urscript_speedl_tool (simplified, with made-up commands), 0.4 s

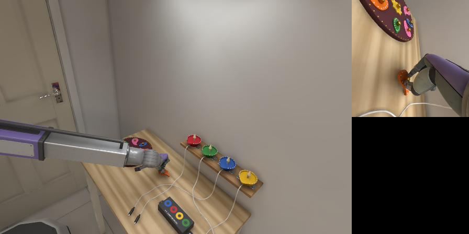R -7 795 739, 40 92 3, -7 0 100, 0, tips 15 37 121, 16 61 122, 7 33 78, -8 29 71, -17 30 62. Base. Camera 825, 4 53 85, 100 -8 0

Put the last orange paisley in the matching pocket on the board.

speedl(in_tool([0.103, 0.094, -0.125, -0.05, 0.00, -0.11]), a=5)
rq_move(255)
set_thumb([0.000, 0.007, 0.000])
set_index([0.000, 0.000, 0.000])
set_middle([0.000, 0.000, -0.007])
set_ring([0.000, 0.001, -0.005])
set_little([0.000, 0.000, 0.000])
set_base([0.000, 0.000, 0.000])
